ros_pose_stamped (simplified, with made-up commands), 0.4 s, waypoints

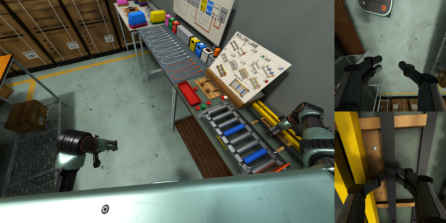R 392 -697 15, 0 0 -100, -33 94 0, 21, tips 0 -19 146, 12 19 146, -12 19 147. L 330 269 130, 21 0 -98, -15 99 -3, 36, tips 0 27 145, 12 -26 146, -12 -26 147. Base. Camera 123 -7 731, 56 -4 -83, -8 -100 0
right_pose: {position: {x: 0.3922, y: -0.6966, z: 0.0153}, orientation: {x: -0.167, y: 0.986, z: 0.001, w: 0.002}}
right_gripper: {position: 0.0212}
right_thumb: {thumb_x: 0.0000, thumb_y: -0.0191, thumb_z: 0.1457}
right_index: {index_x: 0.0115, index_y: 0.0192, index_z: 0.1465}
right_middle: {middle_x: -0.0115, middle_y: 0.0192, middle_z: 0.1467}
left_pose: {position: {x: 0.3303, y: 0.2691, z: 0.1295}, orientation: {x: -0.078, y: 0.992, z: -0.007, w: 0.103}}
left_gripper: {position: 0.0359}
left_thumb: {thumb_x: 0.0000, thumb_y: 0.0272, thumb_z: 0.1453}
left_index: {index_x: 0.0115, index_y: -0.0256, index_z: 0.1465}
left_middle: {middle_x: -0.0115, middle_y: -0.0261, middle_z: 0.1467}
base: {forward: 0.0000, left: 0.0000, turn_left: 0.000}

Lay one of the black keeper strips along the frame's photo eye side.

right_pose: {position: {x: 0.3921, y: -0.6965, z: 0.0153}, orientation: {x: -0.167, y: 0.986, z: 0.001, w: 0.002}}
right_gripper: {position: 0.0023}
right_thumb: {thumb_x: 0.0000, thumb_y: -0.0039, thumb_z: 0.1399}
right_index: {index_x: 0.0115, index_y: 0.0077, index_z: 0.1430}
right_middle: {middle_x: -0.0115, middle_y: 0.0077, middle_z: 0.1428}
left_pose: {position: {x: 0.3303, y: 0.2691, z: 0.1295}, orientation: {x: -0.078, y: 0.992, z: -0.007, w: 0.104}}
left_gripper: {position: 0.0361}
left_thumb: {thumb_x: 0.0000, thumb_y: 0.0273, thumb_z: 0.1452}
left_index: {index_x: 0.0115, index_y: -0.0262, index_z: 0.1464}
left_middle: {middle_x: -0.0115, middle_y: -0.0261, middle_z: 0.1466}
base: {forward: -0.0001, left: 0.0000, turn_left: 0.000}
